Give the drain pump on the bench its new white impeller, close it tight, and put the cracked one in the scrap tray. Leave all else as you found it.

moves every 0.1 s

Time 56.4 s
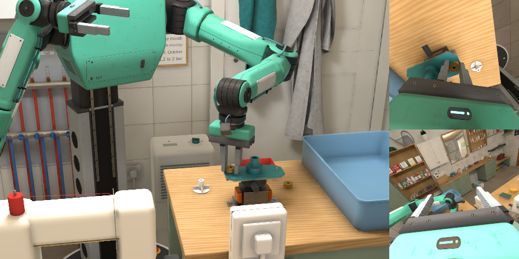C522 R456561566596508473472517406110e363639569 L524663573500600500405500533025e566608657

L500497503500444501500
L499497503501444501500
L499496503501444501500
L499496503500445501500
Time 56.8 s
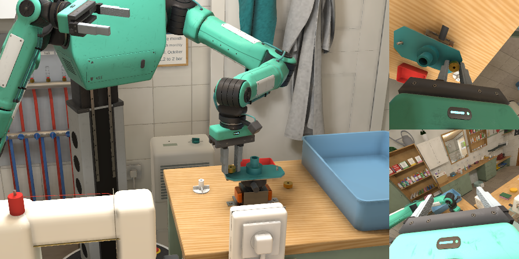C522 R457561565596508473472517406110e363639569 L524663573501600500413500451025e564613657

L499496503500445501500
L499496503500445501500
L499496502500445501500
L499499502501446501500
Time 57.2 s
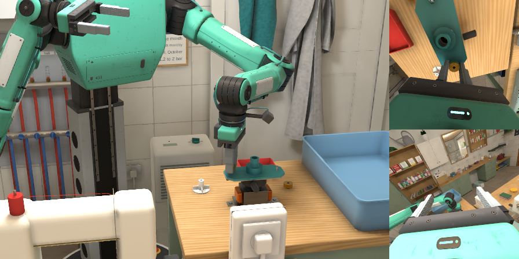C522 R456561566596508473472517406110e363639569 L524662573501600500477500403025e563617658

L499499502501445501500
L499499502501445501500
L499499501500448500500e490515499
L499499502500468500500
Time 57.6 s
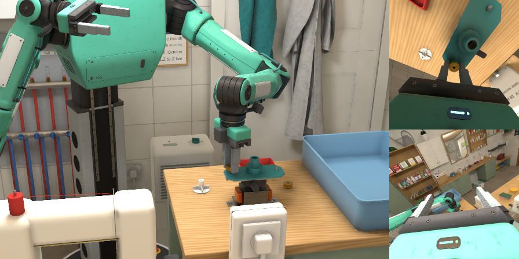C522 R457561566596508473472517406110e363639570 L524662573501600500551500414025e560622658

hold
hold
L499500501
L499498501
L499490501500503500500
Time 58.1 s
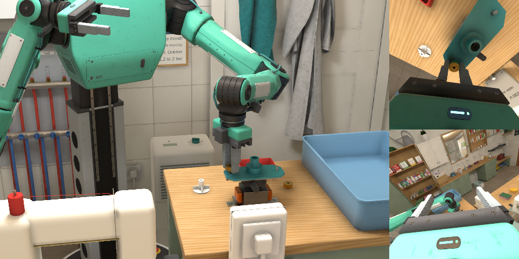C522 R457561566596508473472517406110e363639570 L524661573500600500554500416025e559623658

L497482500500507500500
L491484498500512500500
L486493496500517500500
L481506493500525500500
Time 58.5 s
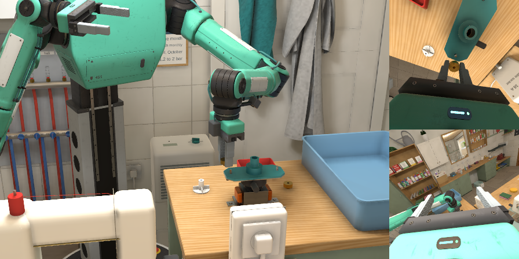C522 R456561566596508473472517406110e363639570 L519657571500600500534500406025e558620654

L479516491499532500500
L479521492499537500500
L480523493499540500500
L480523493500541500500
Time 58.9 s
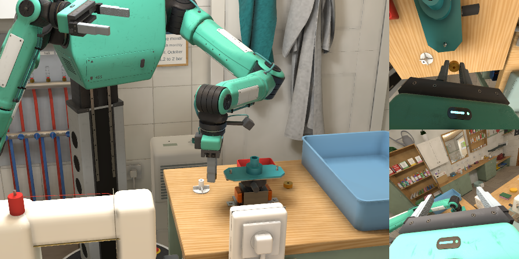C522 R456561566596508473472517406110e363639570 L510667568500600500478500402025e554620650

L481524493500541500500
L481526493499541500500
L482529493499538500500
L486527495499530500500
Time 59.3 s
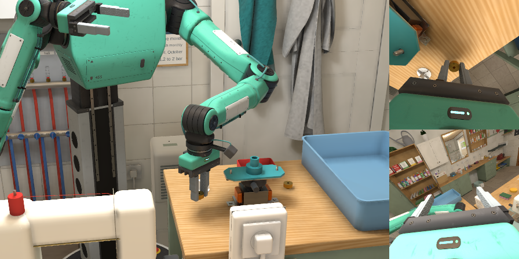C522 R456561566596508473472517406110e363639570 L502679564500600500428500431025e549621645

L491524498499520500500
L496518500500510500500
L499512501
L500505501
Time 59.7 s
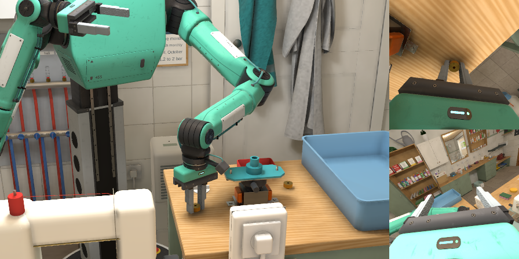C522 R456561566596508473472517406110e363639570 L500687563500600500419501441025e546624644

L500501501
hold
hold
L500499502500501500512
hold
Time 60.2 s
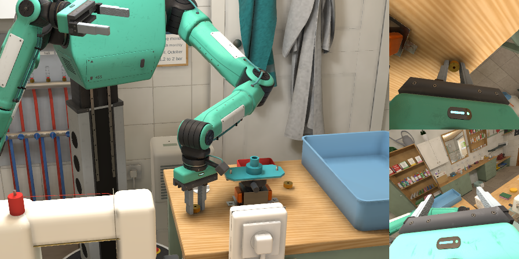C522 R456561566596508473472517406110e363639570 L500687563500600500419501442037e546624644

hold
hold
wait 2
L500490501
L500480501499500501500
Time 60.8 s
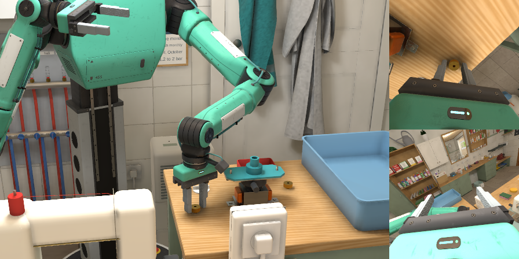C522 R456561566596508473472517406110e363639570 L500684563500600500419500442037e546623644

L501470501495503501500
L503464501491508501500
L508458503485513502500
L515456506481517502503
